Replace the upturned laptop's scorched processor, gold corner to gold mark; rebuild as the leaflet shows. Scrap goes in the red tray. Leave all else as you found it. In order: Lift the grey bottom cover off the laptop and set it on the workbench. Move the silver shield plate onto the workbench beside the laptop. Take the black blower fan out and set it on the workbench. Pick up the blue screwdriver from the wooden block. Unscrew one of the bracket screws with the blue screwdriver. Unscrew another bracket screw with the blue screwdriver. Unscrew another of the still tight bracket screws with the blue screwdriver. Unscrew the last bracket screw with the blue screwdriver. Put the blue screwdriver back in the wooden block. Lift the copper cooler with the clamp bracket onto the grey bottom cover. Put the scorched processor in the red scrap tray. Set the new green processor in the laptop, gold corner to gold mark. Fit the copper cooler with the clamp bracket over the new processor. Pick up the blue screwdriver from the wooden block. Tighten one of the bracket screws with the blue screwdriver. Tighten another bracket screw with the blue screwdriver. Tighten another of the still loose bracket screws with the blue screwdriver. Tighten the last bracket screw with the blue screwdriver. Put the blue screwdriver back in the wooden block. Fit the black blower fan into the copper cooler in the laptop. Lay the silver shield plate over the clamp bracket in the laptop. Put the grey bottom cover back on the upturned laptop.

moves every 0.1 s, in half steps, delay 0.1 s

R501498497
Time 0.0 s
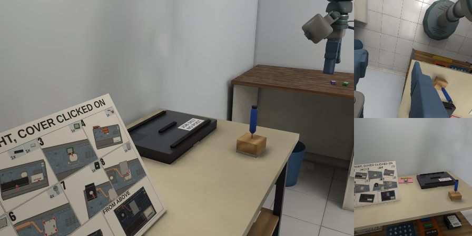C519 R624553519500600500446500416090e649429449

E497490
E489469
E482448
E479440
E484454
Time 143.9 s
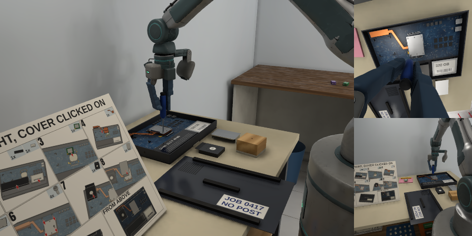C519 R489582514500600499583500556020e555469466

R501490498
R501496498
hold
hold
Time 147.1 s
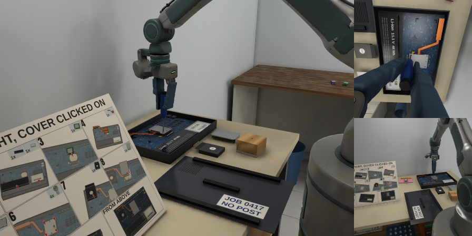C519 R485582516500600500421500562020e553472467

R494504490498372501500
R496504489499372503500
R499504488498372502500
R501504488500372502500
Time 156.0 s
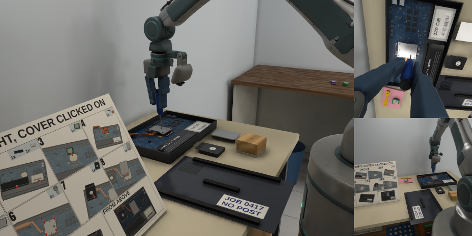C519 R485581515500600500570500429020e554470466

R486496511500616500500
R485496515500616500500
R487498515500616500500
R488498519500616500500
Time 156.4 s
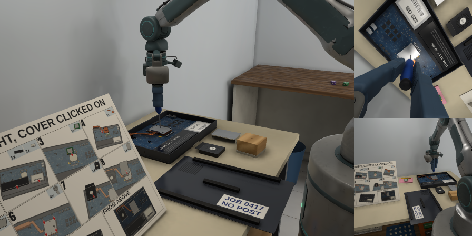C519 R482581518500600500498500400020e552473467

R490496519500616500500
R492498522500616500500
R494498522500616500500
R496498522503616500500
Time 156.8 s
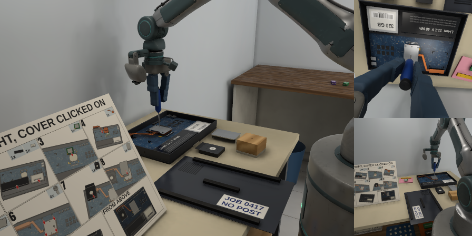C519 R480581522500600499426500432020e550477470

R499498522501616498500
R500496520502616501500
R501496521500616500500
R503496518502616500500
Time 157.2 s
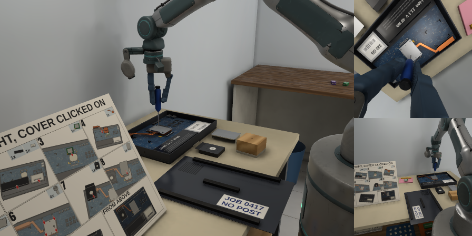C519 R479581527500600500400500507020e549480472

R505498517500616500500
R506498515502616499500
R509496513500616500500
R508496511501614499500
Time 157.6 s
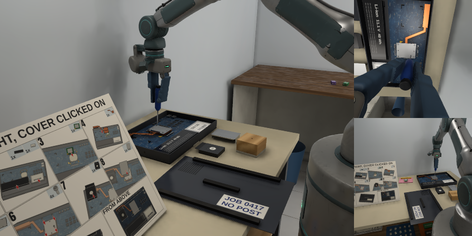C519 R480581530500600500436500577020e549481474

R508496510501614498500
R506498507501616498500
R505498503500610500500
R504496500500572500500
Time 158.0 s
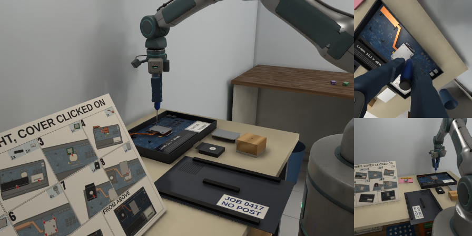C519 R481581533500600500510500599020e550482476

hold
R501498497500504500500
R501498497500500500500
hold
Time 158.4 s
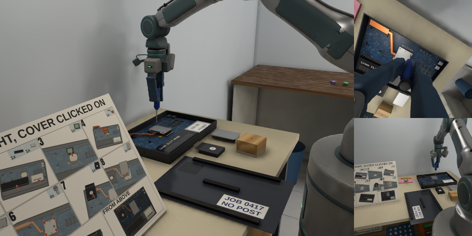C519 R482581533500600500532500595020e550482476

R502498499
R500502500500498500500
R499508498
R501510497500498500500
R499508498500474500500
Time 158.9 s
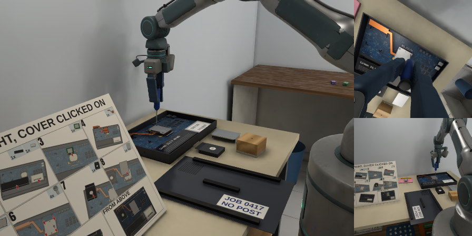C519 R481582533500600500531500595020e550483476

R496504501501428502500
R493504504501392502500
R490504503500378502500
R490504499500376500500
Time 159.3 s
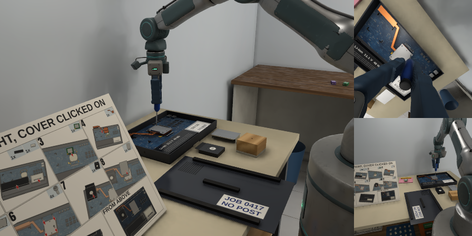C519 R481583533500600500490500600020e549484477

R490504497502376501500
R491504495501376503500
R493504493500376503500
R493504490498376501500
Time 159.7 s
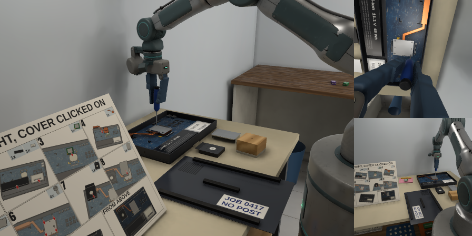C519 R478583533500600500419500558020e548486477

R495504489501376502500
R498504488500376502500
R500504488500376502500
R501504488500376500500
